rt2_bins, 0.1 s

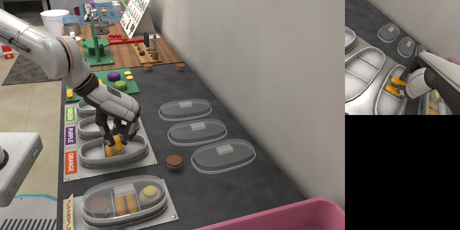R 519 -33 52, -9 -3 -100, 96 27 -10, 6, tips 21 48 177, 23 85 178, 9 64 92, -15 60 82, -31 58 74. Base. Camera 666 -704 563, 1 84 -54, 100 -1 1

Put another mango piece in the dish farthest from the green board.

0 128 128 125 128 128 128 255 128 128 128 128 129 128 128 128 128 128 128 128 128 128 128 128 128 128
